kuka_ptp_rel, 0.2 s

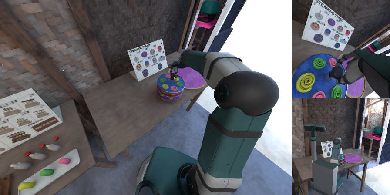R joints -23 24 90 29 0, 631 255 224, 0 0 -100, 92 39 0, 14, tips 1 26 125, 30 65 126, 6 45 70. Torso joints 565. Base. Head 24 53. Camera 8 203 709, 55 25 -80, 41 -91 0

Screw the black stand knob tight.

PTP_REL {A1 -0.04, A2 -0.09, A3 0.11, A4 -0.04, A5 0.03}
GRIP(3.1)
SET_thumb({thumb_x 4.7, thumb_y -1.2, thumb_z -0.4})
SET_index({index_x -4.6, index_y 1.7, index_z 0.1})
